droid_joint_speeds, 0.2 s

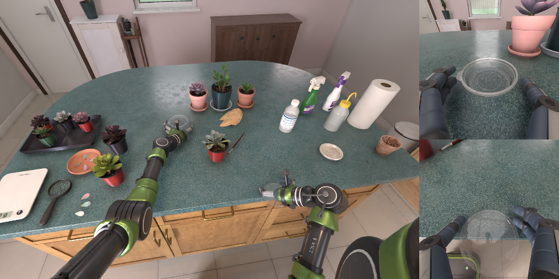R joints 36 -11 129 -124 106 -126, 462 -323 919, 69 0 -73, 8 -99 8, 84, tips 0 -51 145, 12 50 147, -12 50 147. L joints -11 39 42 76 -32 12, 887 36 922, 97 -2 -24, -5 -99 -11, 116, tips 0 67 146, 12 -65 147, -12 -65 147. Torso joints 593. Camera 113 -13 1600, 68 -10 -72, -15 -99 0

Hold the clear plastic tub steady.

[0.00, 0.00, 0.00, 0.00, 0.00, 0.00, 0.34, 0.000, 0.000, 0.000, 0.000, 0.000, 0.000, 0.000, 0.000, 0.000, 0.00, 0.00, 0.00, 0.00, 0.00, 0.00, 0.11, 0.000, -0.012, 0.001, 0.000, 0.012, 0.006, 0.000, 0.022, 0.001, 0.000]
